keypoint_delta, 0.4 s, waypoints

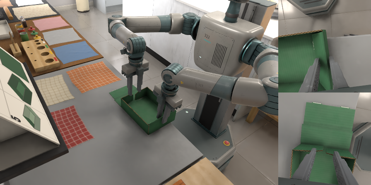R 6 697 857, 0 100 -1, 80 1 60, 45. L 135 715 687, -5 100 6, 60 8 -80, 25. Base. Camera 1549, 3 64 77, 100 -4 0

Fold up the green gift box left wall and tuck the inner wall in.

R500504500497501498504501504 L494507507509498490517505479 B500500500
